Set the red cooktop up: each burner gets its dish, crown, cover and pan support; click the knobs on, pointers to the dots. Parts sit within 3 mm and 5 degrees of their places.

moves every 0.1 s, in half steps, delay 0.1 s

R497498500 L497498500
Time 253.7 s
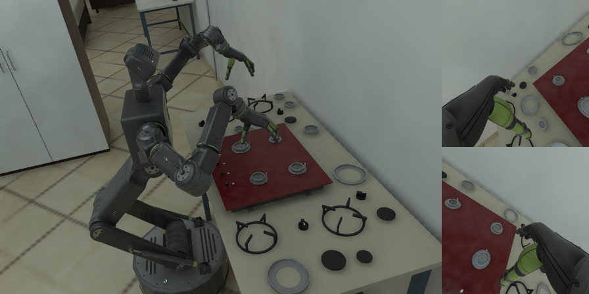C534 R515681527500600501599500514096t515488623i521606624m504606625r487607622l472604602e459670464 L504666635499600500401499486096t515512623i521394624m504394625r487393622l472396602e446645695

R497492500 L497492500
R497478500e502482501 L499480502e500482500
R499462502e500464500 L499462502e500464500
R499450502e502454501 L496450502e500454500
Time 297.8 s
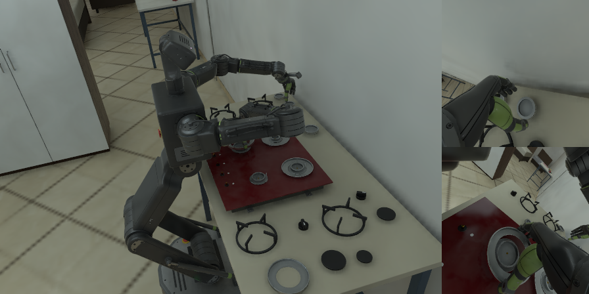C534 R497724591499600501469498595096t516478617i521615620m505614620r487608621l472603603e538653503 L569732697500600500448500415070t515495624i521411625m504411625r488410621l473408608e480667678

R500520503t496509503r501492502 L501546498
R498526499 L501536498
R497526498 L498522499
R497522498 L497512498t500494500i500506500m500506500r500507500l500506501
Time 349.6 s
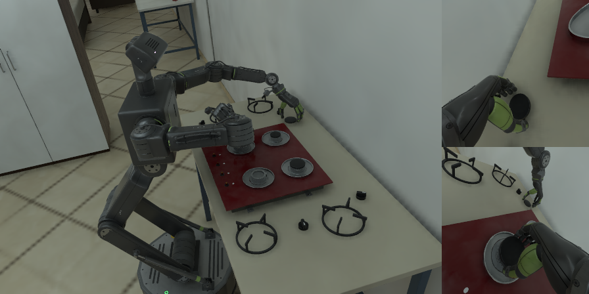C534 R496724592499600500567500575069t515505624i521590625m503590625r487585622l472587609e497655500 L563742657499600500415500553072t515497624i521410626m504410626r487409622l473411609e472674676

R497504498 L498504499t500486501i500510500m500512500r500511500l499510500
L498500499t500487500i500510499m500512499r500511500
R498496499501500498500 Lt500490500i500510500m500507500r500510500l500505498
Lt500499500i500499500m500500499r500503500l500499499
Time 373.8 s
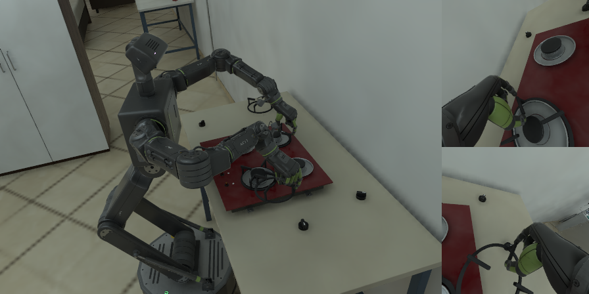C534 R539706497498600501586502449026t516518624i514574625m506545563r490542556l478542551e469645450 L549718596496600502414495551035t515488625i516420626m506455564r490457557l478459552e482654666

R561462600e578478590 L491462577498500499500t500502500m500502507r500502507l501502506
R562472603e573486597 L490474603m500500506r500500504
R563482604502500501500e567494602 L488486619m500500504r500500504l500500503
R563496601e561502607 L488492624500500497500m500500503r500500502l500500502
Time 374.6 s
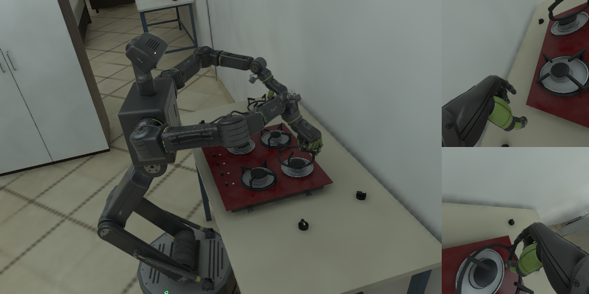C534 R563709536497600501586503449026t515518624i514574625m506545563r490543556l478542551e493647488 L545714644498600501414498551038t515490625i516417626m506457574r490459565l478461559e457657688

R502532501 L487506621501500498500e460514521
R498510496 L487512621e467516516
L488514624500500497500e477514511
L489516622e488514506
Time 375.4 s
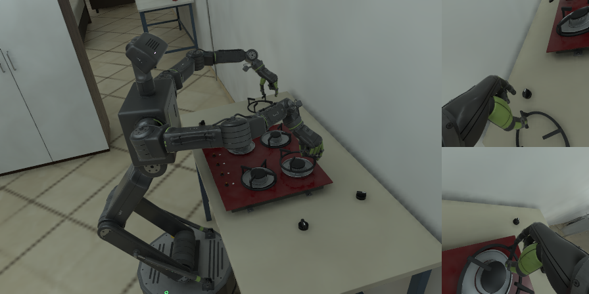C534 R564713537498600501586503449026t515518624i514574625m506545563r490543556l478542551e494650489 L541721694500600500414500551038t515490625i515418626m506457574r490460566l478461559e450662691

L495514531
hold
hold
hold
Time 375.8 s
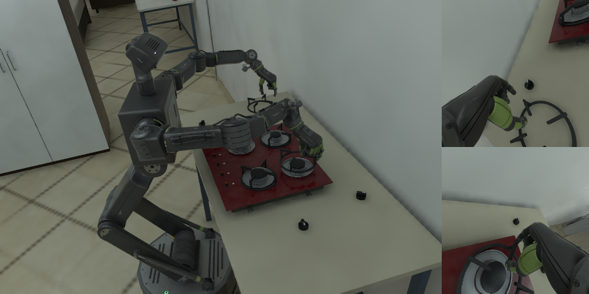C534 R564713537498600501586503449026t515518624i514574625m506545563r490543556l478542551e494650489 L541723698500600500414500551038t515490625i515418626m506457574r490460566l478461559e451663691

Rt500527493
hold
hold
hold
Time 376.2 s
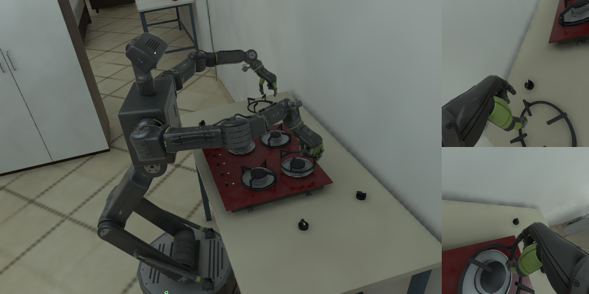C534 R564713537498600501586503449026t513518624i514574625m506545563r490543556l478542551e494650489 L541723698500600500414499551038t515490625i515418626m506457574r490460566l478461559e451663691

hold
R496496495 L497496493
hold
hold
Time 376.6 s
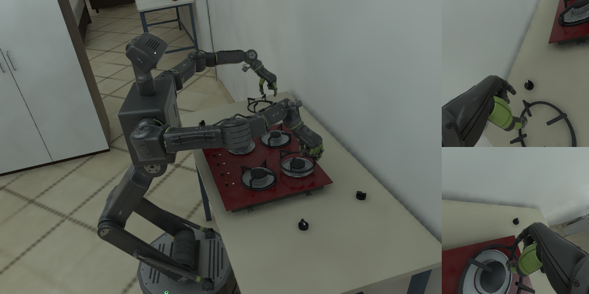C534 R564713536498600501586503449026t513518624i514574625m506545563r490543556l478542551e494650489 L541723698500600500414499551038t515490625i515418626m506457574r490460566l478461559e450663691

L497496498
hold
hold
hold
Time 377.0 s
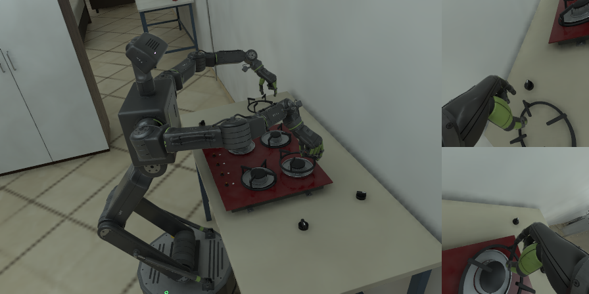C534 R564713536498600501586503449026t513518624i514574625m506545563r490543556l478542551e494650489 L541723698500600500414499551038t515490625i515418626m506457574r490460566l478461559e450663691

hold
hold
R498500499502500501500 L495518497
R498502499 L495540497
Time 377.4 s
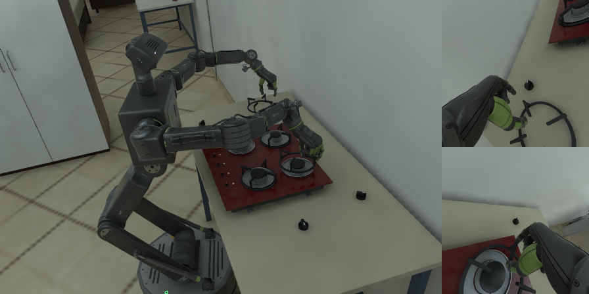C534 R564714536497600502586503449026t513518624i514574625m506545563r490543556l478542551e494650489 L541725697500600500414500551038t515490625i515418626m506457574r490460566l478461559e450664691

R497504500500502503500 L495544497
R499504502 L498534499
R497504500503502502500 L498522499
R497504500 L497514498500500500500t499495500i500506500
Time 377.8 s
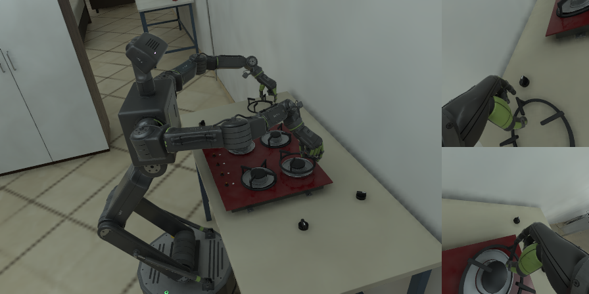C534 R564715537496600502585504448026t513518624i514574625m506545563r490543556l478542551e494651490 L541733697500600500414499551038t515490625i515418626m506457574r490460566l478461559e452667690

R498506499 L498506496t499489500i500512500
R498510499 Lt500489500i500512500
R497512498 Lt500494500i500506500
R497512498t503527493 L497496498t501496499i501506499
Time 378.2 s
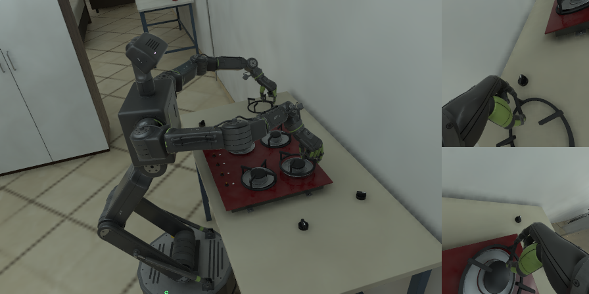C534 R564718537496600503585505448026t513518624i514574625m506545563r490543556l478542551e495653490 L541734697499600500414499551028t515484625i514425626m506457574r490460566l478461559e452667690

R497512498 Lt501486497i502516496m500500498r500500498l501500498
R497512498 L497498498t502477495i503525493m500500497r500500497
Lt502474494i503526492m500500497l501500497
R498498499 Lt502472493i504526492m500500497r500500497
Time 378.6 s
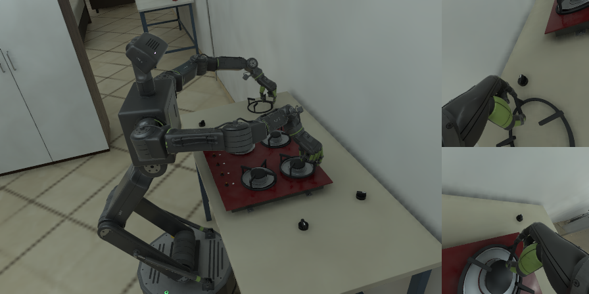C534 R564721537496600503585505448026t514518624i514574625m506545563r490543556l478542551e495654490 L540735697499600500414499551027t515483624i514427625m506457571r490460563l479461557e452667690

Lm500500497r500500497l500500498
Lm500500497l500500498
Lt502474494i503527492m500500497r500500497l500499498
hold
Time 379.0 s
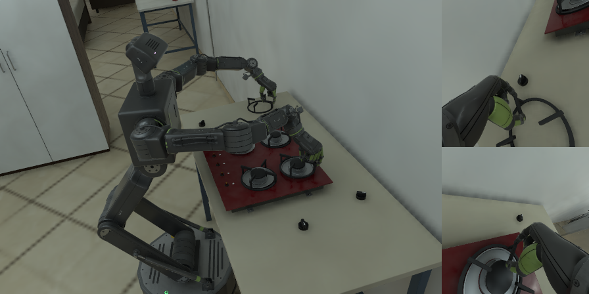C534 R564721537496600503585505448026t514518624i514574625m506545563r490543556l478542551e495654490 L540735697499600500414499551026t515483624i515427625m506457568r490460560l479460554e452667690

Lm500500497r500499497l500499498
R497496498
hold
R498502496 L496486495m500499498r499499499l500499498
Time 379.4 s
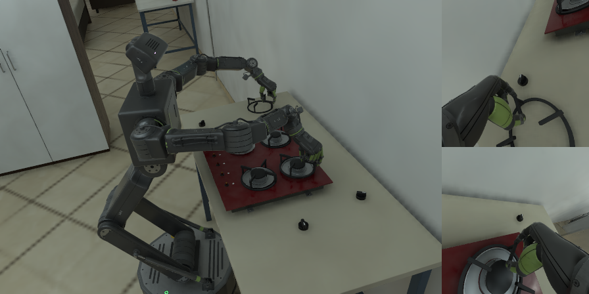C534 R564721537496600503585505448026t514518624i514574625m506545563r490543556l478542551e495654490 L540734697499600500414499551026t515483624i514427625m506456565r490459557l479459552e452667690

R498506496 L495476489
R496506495 L489464470
R495502497 L483458448m500499499r500499499
R497500498 L477452425
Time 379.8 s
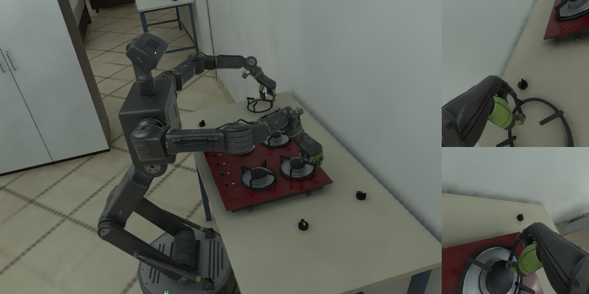C534 R564723537496600503585505448026t514518624i514574625m506545563r490543556l478542551e495655490 L539729691500600500414500551027t515483624i514428625m506455563r490458556l478458551e447665692

R497500498500500500500t501521496i503480496 L472452411e468478514
R497498498t500507499i501493499 L471454400500500503500
R498494499t500499500i500501500 L470456395
R498486499t500497500i500503500 L469458392
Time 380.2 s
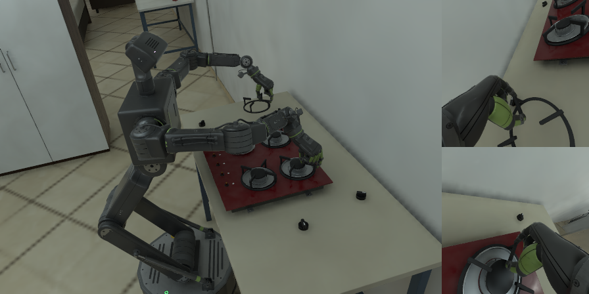C534 R564723537496600502585505448028t514517625i514575625m506545563r490543556l478542551e495655490 L533720671499600500414499551027t515483624i514428625m506455563r490458556l478458551e440661695

R496476495t500496500i500505500 L468458391t501473493r500499500
R492468480500494500500t501491500i501510500m500499505r500498504l500499504 L467462388
R486464461500488500500t501495500i501506500m500499506r500499504l500499503 L467466388
R479474433501482498500t501496500i501504500m500500506r500498507l501498506e472478429 L468466386500500503500e525486493
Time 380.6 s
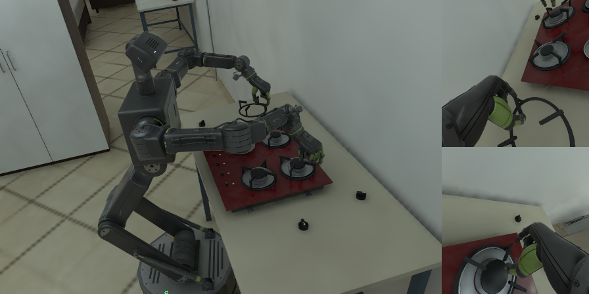C534 R563717533496600502587504451039t515509625i514584625m506544567r490542559l478541553e493652485 L526712648499600500414499551027t515483624i514427625m506455563r490457556l478458551e439660695

R471490413500476497500m500500506l500500503e459484409 L467470388e536482491
R468500401498472499500t500500499m500500505r500499505l500500503e449496400 L467470388e542484486
R468504396500468500500t500501500m500499504r500500502l500500502e442504399 L467474388e548482480
R467512395500468500500r500500502e432512402 L467480388500500503500
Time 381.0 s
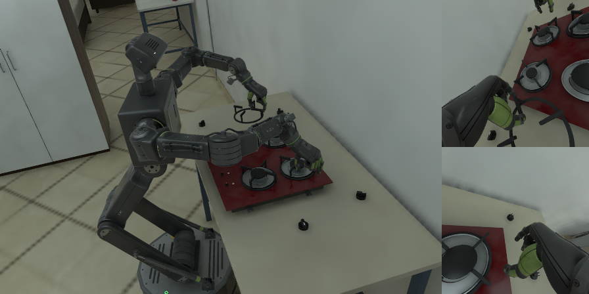C534 R557716513497600501595503470040t515509624i515584625m506544573r490540565l478540557e482650463 L520707624499600501414498551027t515483624i514427625m506455563r490457556l478458551e448656692

R468514396500470497500e428514412 L467482388
R468518396500470497500l501500501e425516422 L468488386
R468520396500470497500e424518431 L467496388
R469522402500470497500 L468508394
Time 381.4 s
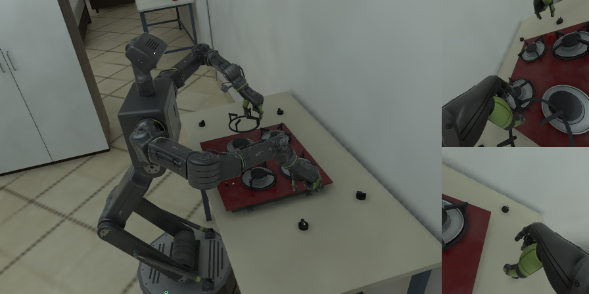C534 R551720490499600500600501493039t515510625i515584625m506543574r490540566l479540559e466654446 L513705599498600501414497551027t515483624i514427625m506455563r490457556l478458551e464652683

R472524411500474497500l500499501 L473520404500500503500
R478528430500480500500 L479536433
R485526452500486500500 L488540465t500473493i505527492
R491514479498492499500 L494526488
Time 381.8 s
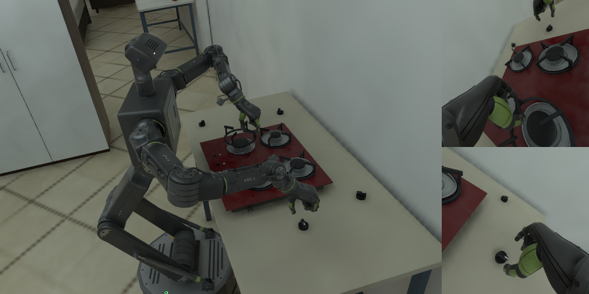C534 R546726474500600500600500509039t515510625i515584625m506543574r490540566l478539560e455657439 L508712584497600502414496551027t515483624i514427625m506455563r490457556l478458551e476653672

hold
hold
L498496503
Lt504473494
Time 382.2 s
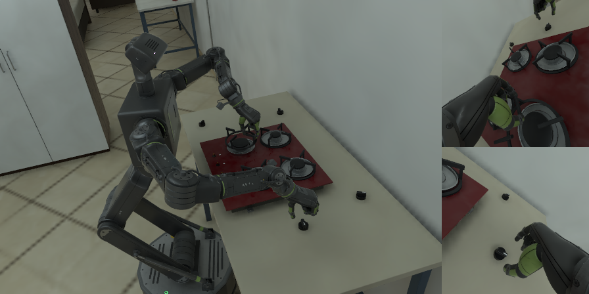C534 R546727473500600500600500510039t515510625i515584625m506543574r490540566l478539560e455658438 L508713584497600501414497551027t512483624i517427625m506455563r490457556l478458551e477654672

hold
R499498502
Lt505473493i502526492
hold
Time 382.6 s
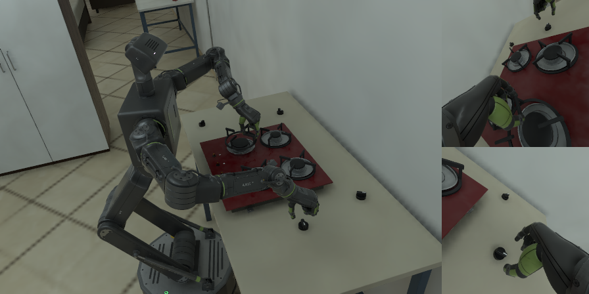C534 R546727473500600500600500510039t515510625i515584625m506543574r490540566l478539560e455658438 L508713584497600501414496551027t513483624i516428625m506455563r490457556l478458551e477654672

hold
R498496503 L498498503
R498496506 L498498506
L498498506
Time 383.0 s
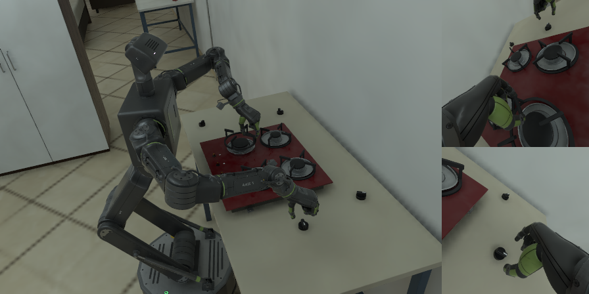C534 R546727474500600500600500510039t515510625i515584625m506543574r490540566l478539560e455658438 L508713584497600501414497551027t515483624i515428625m506455563r490457556l478458551e477654672

hold
L499498502
hold
Rt500499500
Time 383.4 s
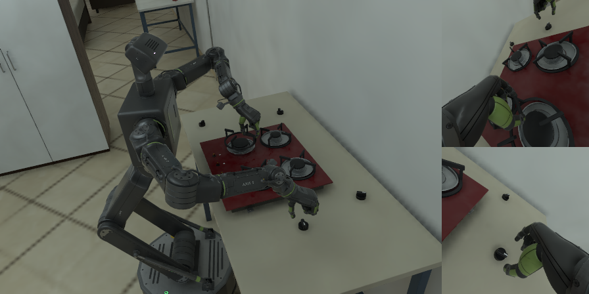C534 R546727474500600500600500510039t515510625i515584625m506543574r490540566l478539560e455658438 L508713584497600501414496551027t515483624i515428625m506455563r490457556l478458551e476654672

Rt500496500i501505501m499500507r500499502
Rt500489501i503512501m499507526r500497515l502497507
Rt500483499i505517499m498532545r498516544l500503531
Rt500483498i504514498m500556542r495552553l496531547
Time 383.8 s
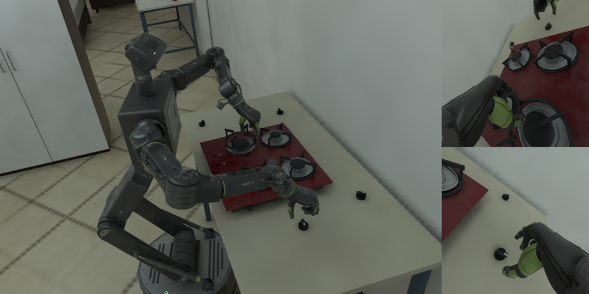C534 R546727474500600500600500510059t515499625i520598626m505549601r490538585l478535571e455658438 L508714584497600501414496551027t515483624i515428625m506455563r490457556l478458551e476654672

Ri502508499m500554525r498566537l494563535
Ri501504499m499530505r500546512l494556513
Rm499514500r501523498l496531496
Rm499507499r500509498l499512495
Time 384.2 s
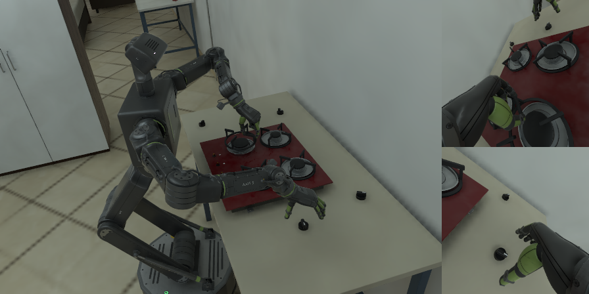C534 R546727474500600500600500510096t515488623i521603625m505602626r488601623l474595607e455658438 L508714584497600501414496551027t515483624i515428625m506455563r490457556l478458551e476654672

Rl498509495
Rr500502500l498507496
R499502504t500512501i500494500m500492500r500491500l499490504 L497498500
R499518512503498500500t500516501i500490500m500488500r500488500 L497502500
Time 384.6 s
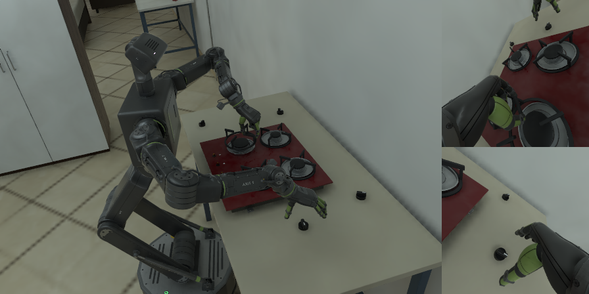C534 R546727474500600500600500510096t515491624i521601626m504605625r487605622l473598606e455658439 L508714584497600501414497551027t515483624i515428625m506455563r490457556l478458551e476654672

R500528514t500514501i500490500m500488500r500488500l500488503 L497506500
R500520510500498500500t500512500i500491499m500488500r500488500l500489500 L498506499500498500500
R499508504t500513500i500489500m500488500r500488500 L498506499
Rt500513500i500489500m500488500r500488500 L497508500
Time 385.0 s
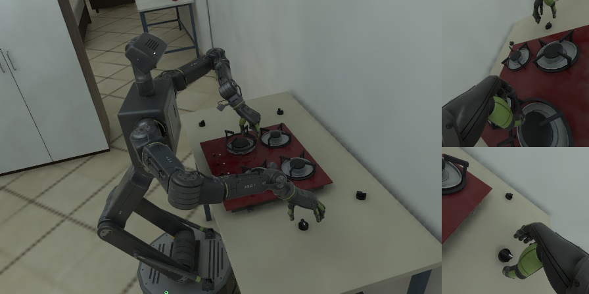C534 R547732476500600500599500511063t515509625i521587625m504588625r487588622l473579610e457659439 L509715584497600501414497551027t515483624i515428625m506455563r490457556l478458551e477656672

R496500502t500511500i500488500m500488500r500488500l499492499 L497512500
R496500502t500509500i500488500m500488500r500488500l500488500 L497514500
R497502500t500509500i500488500m500488500r500488500 L499514502
Rt500509500i500488500m500488500r500488500 L499512502
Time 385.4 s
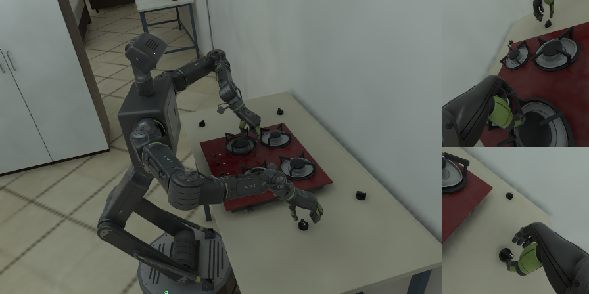C534 R546733476500600501599500511035t515522625i521572626m504573625r487573622l473568609e457660439 L508719584497600501414497551027t515483624i515428625m506455563r490457556l478458551e477658672

R499500502t500503500i500494500m500495500r500495500 L499510502
R499502502t500504500i500496500m500495500r500495500
R499508502m500499500r500498500
R499518502t501509497i500494498m500497499
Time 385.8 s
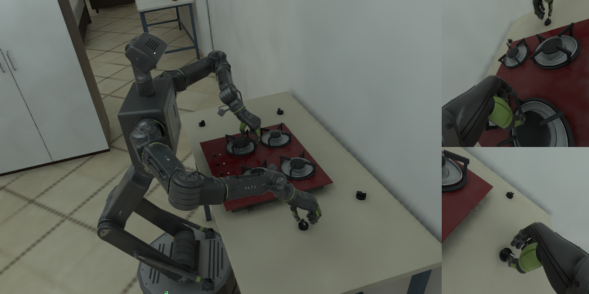C534 R546734476500600501599500511022t515528625i521564626m504566625r487565622l473567609e457660440 L508721584497600501414497551027t515483624i515428625m506455563r490457556l478458551e478659671

R499526502t500503499i500498499m500499499e510506507
R497522500t501510497i500495498m500497499e510500507
R499512502t500500501i500499501m500496500r500495500l500495500e508502503
R498506503m500497501
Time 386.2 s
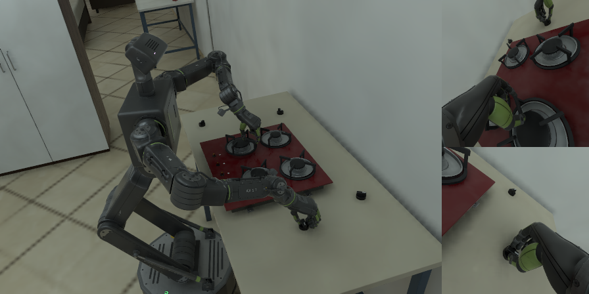C534 R546739476500600500599500511011t516535623i521560624m504563624r487564622l473566609e459661440 L508721584497600501414497551027t515483624i515428625m506455563r490457556l478458551e478659672

Rt499494502i500504501m500497501r500495500l500495500
Rm500496501r500495500l500495500
R497498500m500495500r500495500l500495500
R497500500t500497500m500495500r500494500l500495500 L499498502
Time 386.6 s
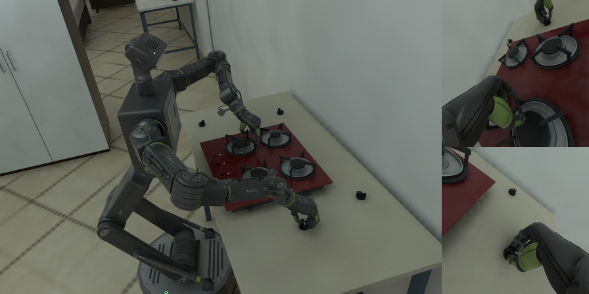C534 R546739476500600500599500511015t515530624i521564625m504558625r487557622l472558609e459661440 L508721584497600501414497551027t515483624i515428625m506455563r490457556l478458551e478659672

Rm500495500r500494500l500495500 Lt503473493
Rt500504499i500499499m500499499r500500499l500501500
Rt501515496i500494498m500498498r500502500l500502500
Rt502524492i500489497m500497497
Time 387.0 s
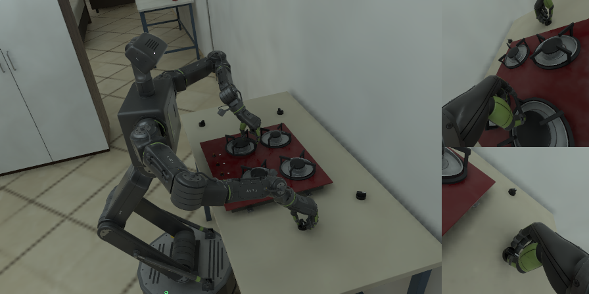C534 R546739476500600500599500511012t515532624i521562624m504556625r487554621l472557609e459661440 L508721584497600501414497551027t516483624i515428625m506455563r490457556l478458551e478659672

R497500500t502523492i500489497m500493497
Rt501519493m501491496
Ri499490497m501490496l500499500
Rt501519493r500499500
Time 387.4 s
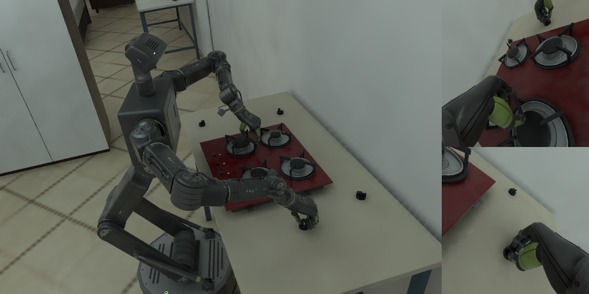C534 R546739476500600500599500511006t516536623i521559624m505556625r487555622l472557609e459661440 L508721584497600501414497551027t516483624i515428625m506455563r490457556l478458551e478659672

Rt500519493m500490496
hold
hold
R496490502 L497502500
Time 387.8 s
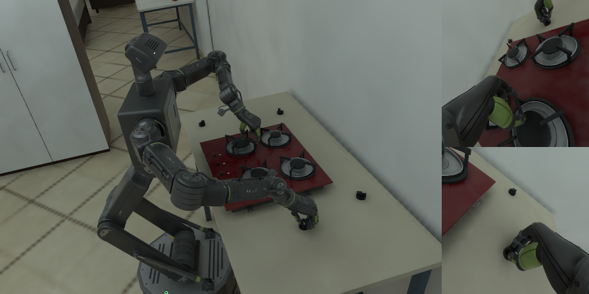C534 R546739476500600501599500511006t516536623i520559624m504556625r487554622l472556609e459661440 L508721584497600501414497551027t516483624i515428625m506455563r490457556l478458551e478659672

R492476504500496500500 L497506500
R482460514500488500500 L499506502
R468450524500478500500 L498504503
R452444537500466500500
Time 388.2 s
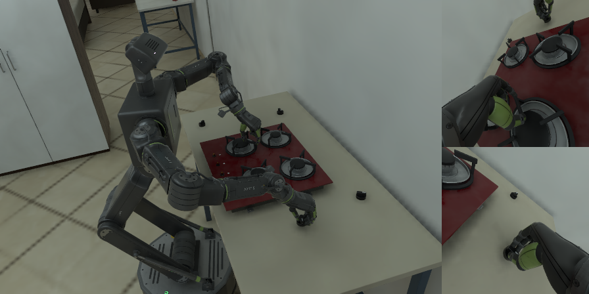C534 R543732479500600501598500520006t516536623i520559624m504556625r487554622l472556609e455659438 L509723584497600501414497551027t516483624i515428625m506455563r490457556l478458551e478660672

R440444546500458500500 L496500502t501479496i502520495
R433450553500452500500 Lt500493499i500507499
R429454558500448500500t499519493i500489496 L499496502t500501500i500499500
R428456559500446500500e483498496 L499486502t500503500i501497500e501486498
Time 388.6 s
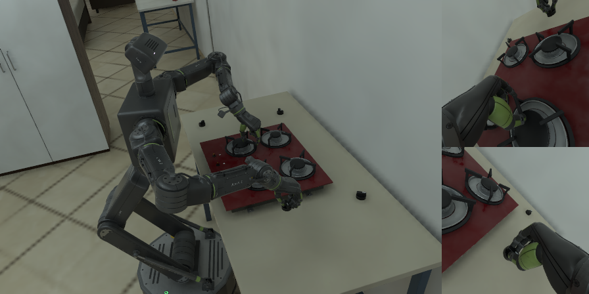C534 R529722489500600500586500552006t516536623i520559624m504556625r487554622l472556609e447658435 L508723584497600501414497551029t516485624i514427625m506455563r490457556l478458551e478660672

R427460558500446500500e480492493 L499476504500498500500t501504500i501495500e497482500
R425466557500446500500 L505468521500494500500t500508500i501489500m500501505r500502503l500501504e487480511
R425470557502446501500 L516466543500490500500t500505500i500493500m500502507r500503504l500501503e473482525
R427470558500446503500 L530470568498484499500t499503500i499495500m500502507r500502507l501502506e455486542
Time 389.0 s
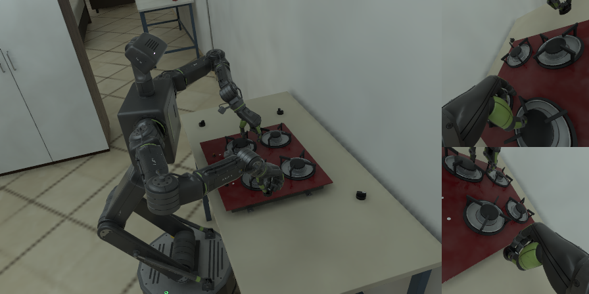C534 R514714501500600500558499581006t516536624i521559624m504556625r487554622l472556609e443656433 L510717588497600501412497547040t516491625i516417625m506456567r490459559l478459553e474656674

R427474558499446502500 L538482588498478499500t499500500m500500506l500500503
R425478560500446500500 L542490603500474500500i500499500m500500505r500500504l500500503
R425484560500446500500 L545494609500472500500t500499500r500500502l500500502
R427492558499446502500t498519492 L546498607500472497500r500500502
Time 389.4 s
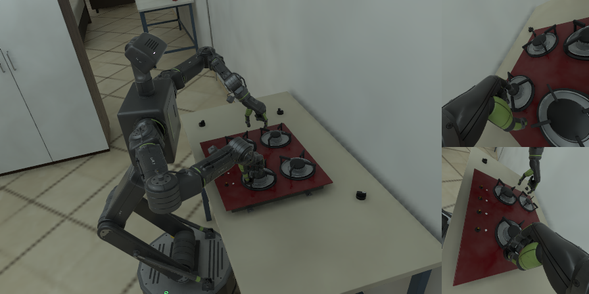C534 R498710514501600500522500598006t516536624i521559624m504556625r487554622l472556609e444656434 L520714609497600500405497530040t515491625i515416625m506457574r490460564l478460557e462656685

R428498556499446502500 L545500606500472497500r500500502
R430512553502450501500 L545502606501474498500l501500501e459504523
R436526548502454501500e539498518 L546504607501474498500e468500517
R454540533500468500500 L546506607501472498500e473500513
